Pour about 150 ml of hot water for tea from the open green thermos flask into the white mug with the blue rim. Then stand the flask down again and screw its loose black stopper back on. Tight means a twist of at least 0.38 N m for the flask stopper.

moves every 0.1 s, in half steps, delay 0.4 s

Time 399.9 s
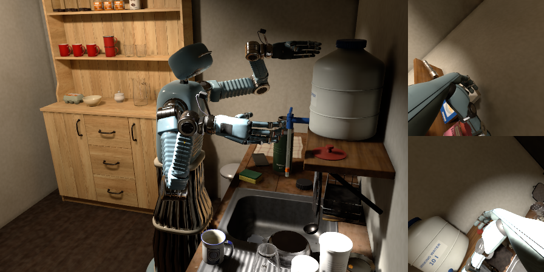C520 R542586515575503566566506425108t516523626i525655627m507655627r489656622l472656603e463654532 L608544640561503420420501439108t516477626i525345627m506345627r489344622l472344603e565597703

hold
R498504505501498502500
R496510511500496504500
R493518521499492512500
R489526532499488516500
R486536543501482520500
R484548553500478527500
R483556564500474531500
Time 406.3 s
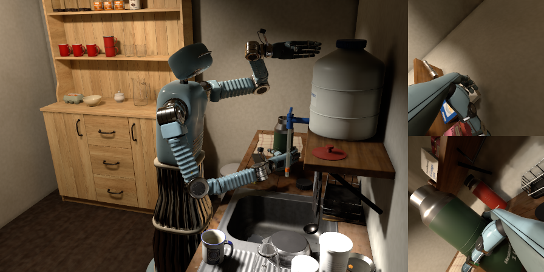C520 R586667643489500599599500511097t516526627i525639628m506639627r489639622l472654605e482676573 L608544640561503420420501439108t516477626i525345627m506345627r489344622l472344603e565597703

Rt499518502r500496501
Ri499488501m500492500l500498502
Ri499487501
Rl500499501
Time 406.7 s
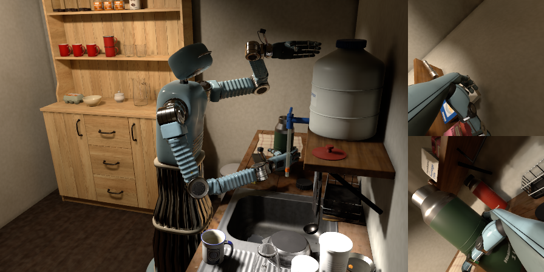C520 R586667643489500599599500511091t517533629i525640628m506640627r489640623l472654605e482676573 L608544640561503420420501439108t516477626i525345627m506345627r489344622l472344603e565597703

Rr500496500l500498502
hold
hold
hold
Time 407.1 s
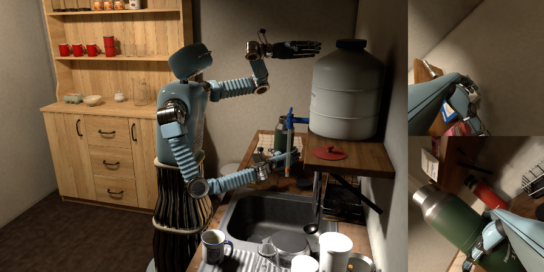C520 R586667643489500599599500511091t516532628i525640628m506640627r488641623l472653605e482676573 L608544640561503420420501439108t516477626i525345627m506345627r489344622l472344603e565597703

hold
hold
hold
hold
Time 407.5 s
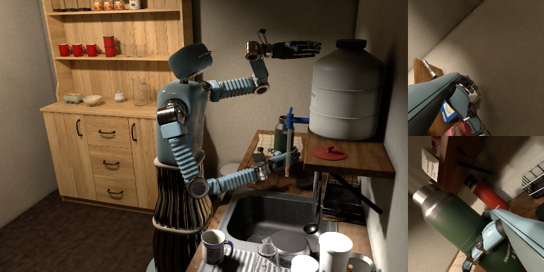C520 R586667643489500599599500511091t516532628i525640628m506640627r488641622l472653606e482676573 L608544640561503420420501439108t516477626i525345627m506345627r489344622l472344603e565597703

hold
R501496497
R501490497
R500480496
R498468492
R491456487r501496501l501499500
R487452482
R489460483
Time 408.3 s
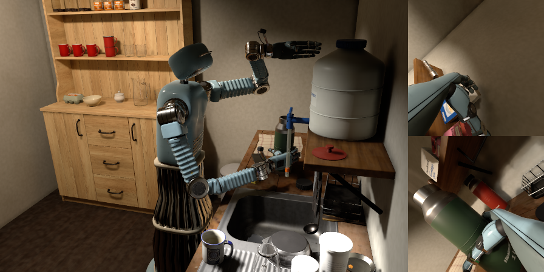C520 R586666643489500599599501511091t515533628i524641627m506641627r488641622l472653606e482676572 L609545640561503420420501439108t516477626i525345627m506345627r489344622l472344603e565597703

R492474488
R495486494t502515502l500498501
hold
hold
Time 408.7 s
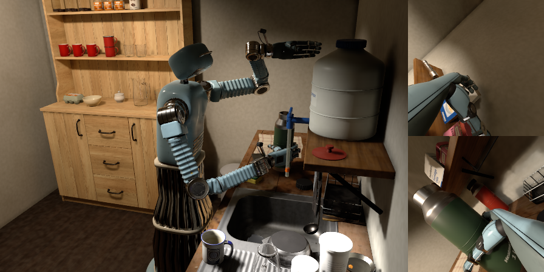C520 R584659640489500599599501511091t514533628i524641627m506641627r488642622l473652606e481675568 L609544640560503420420501440108t516477626i525345627m506345627r489344622l472344603e565597703

hold
hold
hold
hold
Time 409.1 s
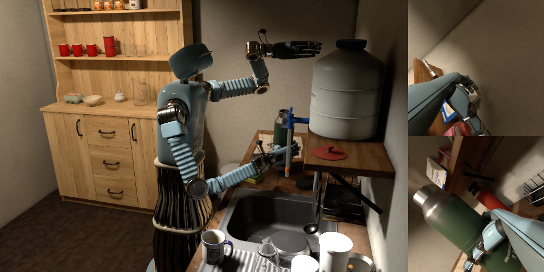C520 R583657639489499599599501511091t514534629i524641627m506641627r488642622l473650607e481674566 L609544640561503420420501439108t516477626i525345627m506345627r489344622l472344603e565597703

R497494499t503514502m500490500l499500500
hold
hold
R498496501
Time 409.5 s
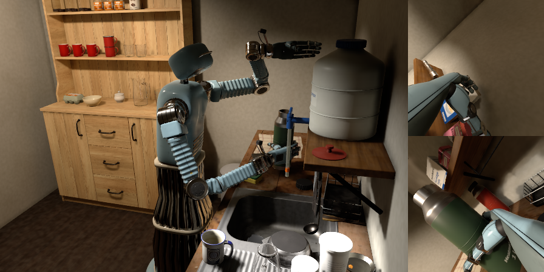C520 R583657639489499599599501511090t514534629i524641627m506641627r488642622l473650607e481674566 L609544640561503420420501439108t516477626i525345627m506345627r489344622l472344603e565597703

hold
R494494496
R489494487499502498500
R480494474499504498500
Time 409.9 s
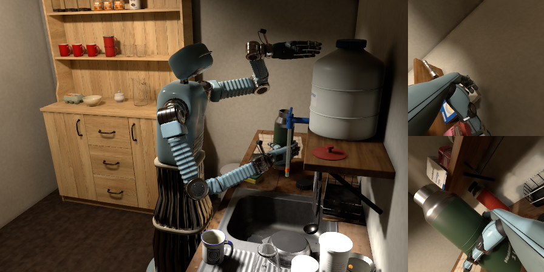C520 R583657639489499599599501511089t515535629i524641627m505641627r488642623l472650607e481674566 L609544640561503420420501439108t516477626i525345627m506345627r489344622l472344603e565597703

R472492461499506498500
R461492444499510498500
R453490432499512498500
R443490421499514498500
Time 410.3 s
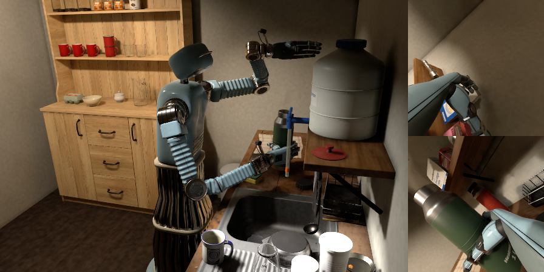C520 R582657637490499599599500510089t515535629i524641627m505641627r488642623l472650607e480674565 L609544640561503420420501439108t516477626i525345627m506345627r489344622l472344603e565597703

R435488409499514498500
R430488403499516498500
R431488402498516496500
R432490404498516496500
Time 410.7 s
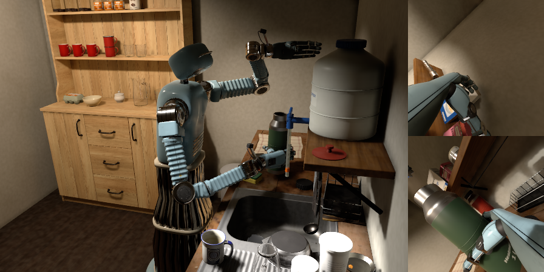C520 R574656624498500600600500502089t515535629i524641627m505641627r488642623l472650607e468675560 L609544640560503420420501440108t516477626i525345627m506345627r489344622l472344603e565597703

R432490404501516497500
R430490403501516497500
R428490404499516498500
R429490406497518499500 L495504498501502502500
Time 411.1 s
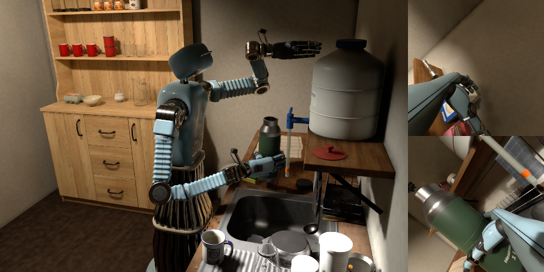C520 R560655603511501599599498489089t515535629i524641627m505641627r488642623l472650607e447671553 L609544639560503420420501440108t516477626i525345627m506345627r489344622l472344603e565597703

R428490409496518500500 L492512493504504503500
R425490408496518500500 L488524486507508505500
R422490409495520503500 L483536475511514508500
R421490412493522504500 L478550464516522510500
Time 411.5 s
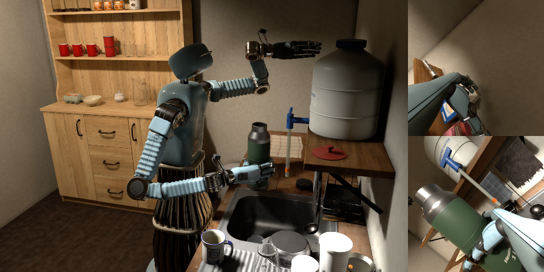C520 R545654582524501597597498476089t515535629i524641627m505641627r488642623l472650607e426667555 L609545639560503420420501440108t516477626i525345627m506345627r489344622l472344603e565597703

R418490416491522504500 L472564456521528514500e498522505
R417492414490522507500 L467572452523530515500e498524505
R415492415490522507500 L464576451523532515500e497528504
R415490415488524508500 L460578451525536514500e496532506
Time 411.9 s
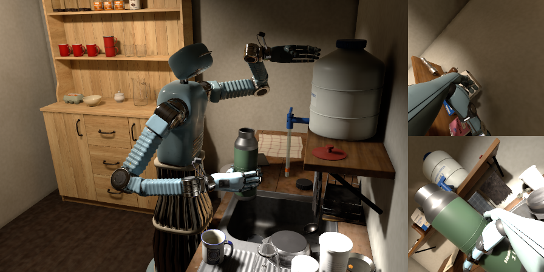C520 R528652559541506591591498459089t515535629i524641627m505641627r488642623l472650607e407659564 L605553633551513415414501449108t516477626i525345627m506345627r489344622l472344603e565601703

R416490417488524508500 L455580453524538513500e494534510
R416492417489524510500 L450578458523538511500
R416494417489524510500 L447578461524540508500
R414494417490522512500t502512501i501485502r500496500l501499500 L445578465523542506500
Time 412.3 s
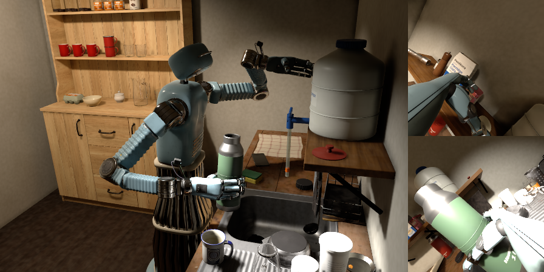C520 R513652543554514583584499446089t515535629i524641627m505641627r488642623l472650607e398653569 L597568623530531410405499468108t516477626i525345627m506345627r489344622l472344603e564605704

R414494417489522514500e473464504 L444576468520542504500
R414496417488522517500e475460499 L446576469517544498500
R413498418488522517500e479462497 L450578471517544494500
R413498418488522517500e482466495 L458582474515540490500
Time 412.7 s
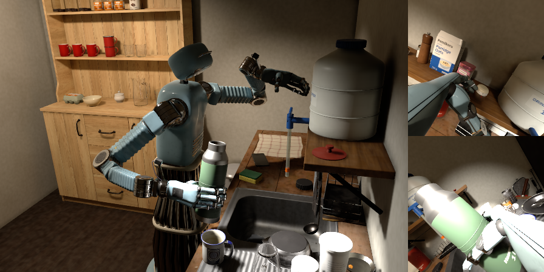C520 R493651522567526569572500430089t515535629i524641627m505641627r488642623l472650607e390646575 L583589613498550413400495500108t516477626i525345627m506345627r489344622l472344603e562615706

R413498418489524519500e485466492 L471588477513536487500
R419498422488522521500e486464489 L487590478513530480500
R426500427488520521500e492478488 L505592482514522475500
R435504436488520521500e498492492 L524594486516512474500
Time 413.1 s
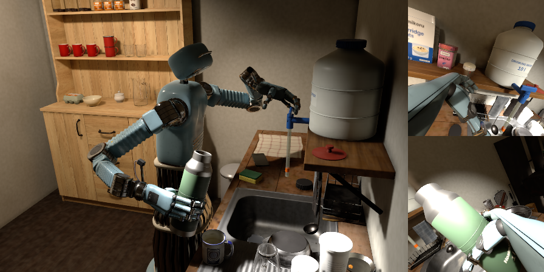C520 R475652503573540555559503420091t515533629i524641627m505641627r488642622l473649607e385638575 L571607606474561425405497531108t516477626i525345627m506345627r489344622l472344603e557626711

R449508447489520523500e502500495 L540594491519504471500
R466512459488516526500e504502494 L546592497520500468500
R481518471489514528500e502500495 L551592504524496468500
R497522481490514529500e500498496 L553590507526492467500
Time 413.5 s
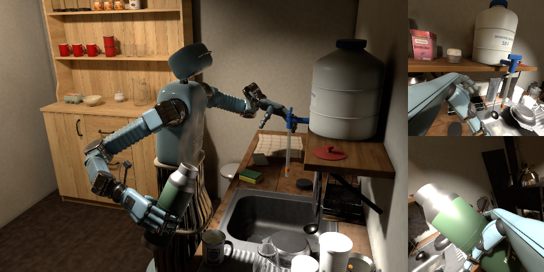C520 R460655487574554541546504411091t516533629i524641627m505641627r488642622l473649607e384634573 L571628602473573438412507547108t516477626i525345627m506345627r489344622l472344603e551637715

R509526491491512531500e502500495 L548588512528492466500
R514526497490510529500e501496493 L544584516531494467500
R515524499491508527500e503498492 L539578516531496469500
R513520500494506523500e507508492 L530570516529496472500
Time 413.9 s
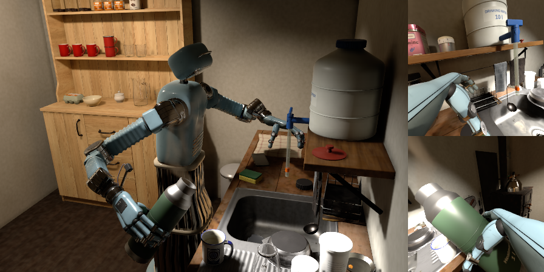C520 R455660480567568530536506407091t516533629i524641627m506641627r488642622l473649607e385635572 L581646602490586449415518549108t516477626i525345627m506345627r489344622l472344603e548641715

R513512498494506519500e510514493 L522556513524498477500
R507508501494504514500e508512494 L517542512518498482500
R505502502496502511500e505506493 L512528510513500487500
R501498502497502508500 L506516508507500492500
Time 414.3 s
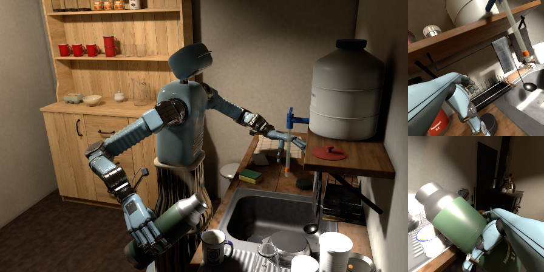C520 R458668479553582522528508404091t516533629i524641627m506641627r488642622l473649607e385635571 L591664605513594470418528551108t516477626i525345627m506345627r489344622l472344603e545646714

hold
hold
L501500502
hold
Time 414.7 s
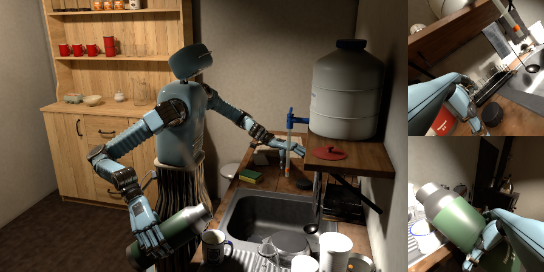C520 R459671478545587518524507403091t516533629i524641628m506641627r488642622l473649607e388639569 L595673608526595482422531554108t516477626i525345627m506345627r489344622l472344603e544649713

hold
hold
R500490504 L500498504
hold
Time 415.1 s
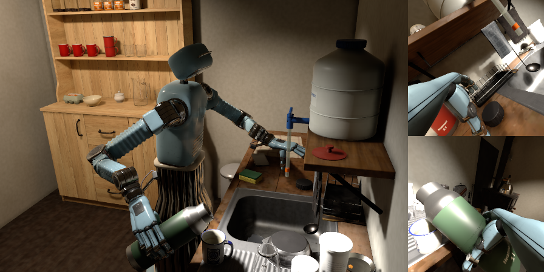C520 R459671478545588518524507403091t516533629i524641628m506641627r488642622l473649607e388639569 L595673608526595482422531554108t516477626i525345627m506345627r489344622l472344603e544649713

hold
Rt500513502m501491501
hold
R499492503499500503500
